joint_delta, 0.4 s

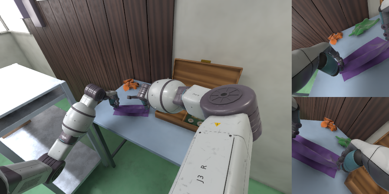R joints 118 7 -116 79 -121 41 -109, 826 204 913, 4 6 -100, 91 41 6, 0, tips 19 50 154, 30 61 154, 8 61 155. L joints 42 27 2 109 14 -90 25, 733 413 911, 7 -2 -100, -93 -37 -5, 0, tips 24 -54 151, 32 -70 155, 6 -63 152. Torso joints 475. Base. Camera 239 -205 1554, 65 45 -61, 52 -85 -8

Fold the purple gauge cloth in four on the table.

R483487493489510528500500t507537483i498476488m499488493 L494497487484488492502500t502473487i496522490m501506497 T501 B500500500
